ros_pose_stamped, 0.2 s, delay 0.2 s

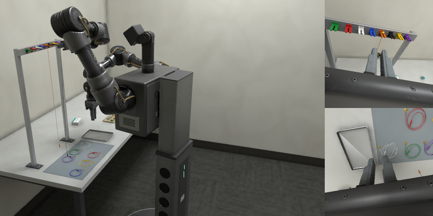R 485 -68 902, -1 0 -100, -32 95 0, 18. L 482 145 1382, 97 -5 -24, -4 -100 5, 9. Base. Camera -708 1257 1659, 44 -82 -37, -88 -48 2
right_pose: {position: {x: 0.4855, y: -0.0682, z: 0.9024}, orientation: {x: 0.163, y: -0.987, z: -0.001, w: 0.004}}
right_gripper: {position: 0.0177}
left_pose: {position: {x: 0.4818, y: 0.1452, z: 1.3822}, orientation: {x: 0.786, y: -0.001, z: 0.617, w: 0.034}}
left_gripper: {position: 0.0086}
base: {forward: 0.0000, left: 0.0000, turn_left: 0.000}

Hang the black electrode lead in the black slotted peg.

right_pose: {position: {x: 0.4847, y: -0.0714, z: 0.8826}, orientation: {x: 0.141, y: -0.990, z: 0.000, w: 0.000}}
left_pose: {position: {x: 0.5159, y: 0.0923, z: 1.3841}, orientation: {x: 0.711, y: 0.007, z: 0.698, w: 0.080}}
left_gripper: {position: 0.0063}
